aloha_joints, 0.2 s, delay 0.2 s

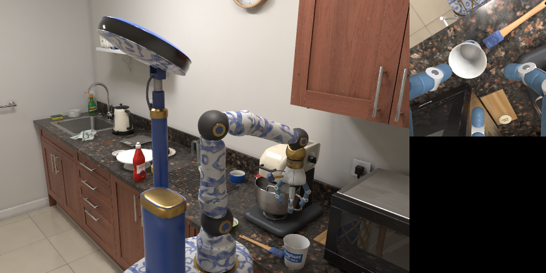R joints 13 -10 -9 120 -2 70 -52, 327 -114 245, -1 0 -100, 85 52 -1, 70, tips 0 -43 146, 37 22 146, -37 21 146. Torso joints 575. Base. Camera -690 -743 871, 65 70 -31, 74 -68 1
[0.220, -0.180, -0.155, 2.101, -0.035, 1.227, -0.909, 0.49, 0.000, -0.043, 0.146, 0.037, 0.022, 0.146, -0.037, 0.021, 0.146, 0.575, 0.000, 0.000, 0.000]

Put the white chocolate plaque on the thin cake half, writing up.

[0.220, -0.181, -0.154, 2.101, -0.035, 1.227, -0.908, 0.49, 0.000, -0.043, 0.146, 0.037, 0.022, 0.146, -0.037, 0.022, 0.146, 0.576, 0.000, -0.013, 0.001]
